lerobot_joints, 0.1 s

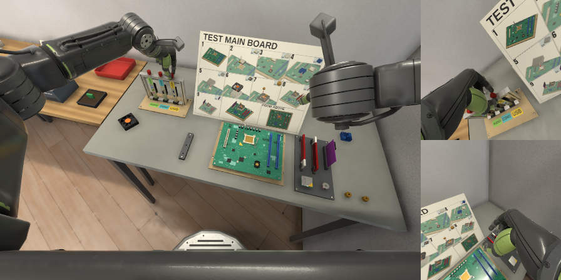R joints 123 48 -116 141 -117 106 -6, 420 -246 273, 56 9 -83, 24 -97 5, 19, tips 15 23 125, 15 70 125, 6 44 74, -10 40 66, -21 39 60. L joints 88 27 -94 65 73 -52 30, 674 143 153, 0 0 -100, -97 25 0, 7, tips 15 -32 124, 16 -63 125, 7 -45 65, -10 -42 57, -22 -42 52. Torso joints 447. Base. Head 0 56. Camera 95 0 584, 56 0 -83, 0 -100 0
{"right_j1.pos": 123.0, "right_j2.pos": 48.4, "right_j3.pos": -116.2, "right_j4.pos": 141.4, "right_j5.pos": -117.0, "right_j6.pos": 105.8, "right_j7.pos": -6.4, "right_grip.pos": 19, "right_thumb_x.pos": 14.6, "right_thumb_y.pos": 23.3, "right_thumb_z.pos": 124.7, "right_index_x.pos": 15.5, "right_index_y.pos": 70.3, "right_index_z.pos": 125.3, "right_middle_x.pos": 5.9, "right_middle_y.pos": 43.5, "right_middle_z.pos": 74.2, "right_ring_x.pos": -9.6, "right_ring_y.pos": 39.9, "right_ring_z.pos": 66.0, "right_little_x.pos": -21.5, "right_little_y.pos": 38.8, "right_little_z.pos": 59.7, "left_j1.pos": 88.1, "left_j2.pos": 27.4, "left_j3.pos": -93.7, "left_j4.pos": 65.1, "left_j5.pos": 72.7, "left_j6.pos": -51.6, "left_j7.pos": 30.0, "left_grip.pos": 7, "left_thumb_x.pos": 15.0, "left_thumb_y.pos": -32.5, "left_thumb_z.pos": 123.8, "left_index_x.pos": 15.8, "left_index_y.pos": -63.3, "left_index_z.pos": 124.6, "left_middle_x.pos": 6.9, "left_middle_y.pos": -45.0, "left_middle_z.pos": 65.5, "left_ring_x.pos": -9.7, "left_ring_y.pos": -42.1, "left_ring_z.pos": 57.5, "left_little_x.pos": -22.3, "left_little_y.pos": -41.6, "left_little_z.pos": 52.4, "t1.pos": 447.1, "forward.pos": 0.0, "left.pos": 0.0, "turn_left.pos": 0.0, "pan.pos": 0.0, "tilt.pos": 56.1}

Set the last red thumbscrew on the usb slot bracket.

{"right_j1.pos": 123.0, "right_j2.pos": 48.4, "right_j3.pos": -116.2, "right_j4.pos": 141.4, "right_j5.pos": -117.0, "right_j6.pos": 105.9, "right_j7.pos": -6.3, "right_grip.pos": 19, "right_thumb_x.pos": 15.0, "right_thumb_y.pos": 22.9, "right_thumb_z.pos": 124.8, "right_index_x.pos": 14.4, "right_index_y.pos": 69.8, "right_index_z.pos": 125.3, "right_middle_x.pos": 5.7, "right_middle_y.pos": 43.8, "right_middle_z.pos": 73.4, "right_ring_x.pos": -9.7, "right_ring_y.pos": 39.8, "right_ring_z.pos": 66.0, "right_little_x.pos": -21.0, "right_little_y.pos": 38.9, "right_little_z.pos": 59.2, "left_j1.pos": 88.1, "left_j2.pos": 27.4, "left_j3.pos": -93.8, "left_j4.pos": 65.2, "left_j5.pos": 72.7, "left_j6.pos": -51.6, "left_j7.pos": 30.1, "left_grip.pos": 9, "left_thumb_x.pos": 16.1, "left_thumb_y.pos": -31.8, "left_thumb_z.pos": 123.8, "left_index_x.pos": 14.8, "left_index_y.pos": -64.3, "left_index_z.pos": 124.6, "left_middle_x.pos": 6.9, "left_middle_y.pos": -45.0, "left_middle_z.pos": 67.9, "left_ring_x.pos": -9.7, "left_ring_y.pos": -42.2, "left_ring_z.pos": 59.3, "left_little_x.pos": -21.3, "left_little_y.pos": -40.9, "left_little_z.pos": 54.0, "t1.pos": 447.1, "forward.pos": 0.0, "left.pos": 0.0, "turn_left.pos": 0.0, "pan.pos": 0.0, "tilt.pos": 56.1}
